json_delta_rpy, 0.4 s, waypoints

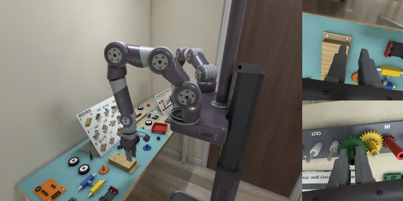R 338 -443 83, 0 0 -100, -9 100 0, 14. L 287 278 130, 0 0 -100, 0 100 0, 23. Base. Camera -106 752 684, 46 -80 -38, -87 -50 -1

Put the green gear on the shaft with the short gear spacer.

{"right": {"position": {"x": 0.8, "y": 0.3, "z": -21.2}, "rotation": {"roll": 0.1, "pitch": 0.1, "yaw": 1.8}, "grip": 0.00}, "left": {"position": {"x": 0.3, "y": -0.2, "z": -0.1}, "rotation": {"roll": 0.0, "pitch": 0.1, "yaw": 0.0}}, "base": {"forward": 0.1, "left": -0.1, "turn_left": 0.0}}
